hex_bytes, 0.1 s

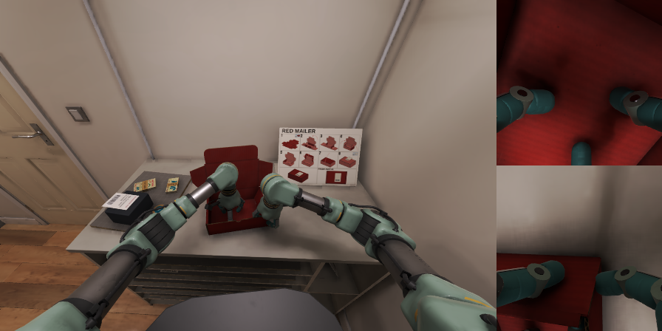R 77 591 409, -3 97 23, -42 20 -88, 25, tips 0 -22 143, 12 16 140, -18 9 143. L -76 619 447, 0 100 1, -90 -1 43, 52, tips 0 36 145, 27 -15 144, -32 -16 144. Base. Camera 634, 0 61 79, 100 0 0

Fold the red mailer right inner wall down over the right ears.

800800800800800800EDB8008008008008008008008008008008008008008008008FB8008008008008008007FC7FE80C800800800
